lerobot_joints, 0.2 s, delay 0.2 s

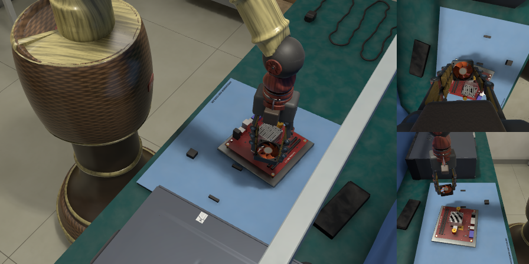R joints 27 25 31 85 -1 38 75, 572 -275 163, 1 -1 -100, -98 19 -2, 57. Torso joints 265. Camera 521 -964 997, -11 64 -76, 99 17 0
{"j1.pos": 26.8, "j2.pos": 25.2, "j3.pos": 31.0, "j4.pos": 84.6, "j5.pos": -0.5, "j6.pos": 37.8, "j7.pos": 74.6, "grip.pos": 43, "t1.pos": 264.5}

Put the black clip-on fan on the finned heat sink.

{"j1.pos": 18.1, "j2.pos": 20.7, "j3.pos": 32.9, "j4.pos": 89.8, "j5.pos": 0.0, "j6.pos": 35.7, "j7.pos": 99.7, "grip.pos": 37, "t1.pos": 264.4}
